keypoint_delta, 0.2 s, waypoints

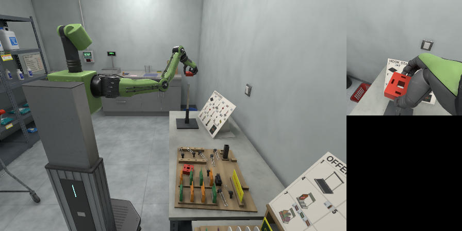R 133 267 1402, -4 90 44, 100 2 4, 52, tips 15 12 125, 24 79 125, 7 79 125, -10 43 56. Base. Camera 1579, 0 42 91, 100 -1 0

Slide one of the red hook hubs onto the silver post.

R497538502519504495490502490t502531494i499484497m500485496r500500500 B500500500
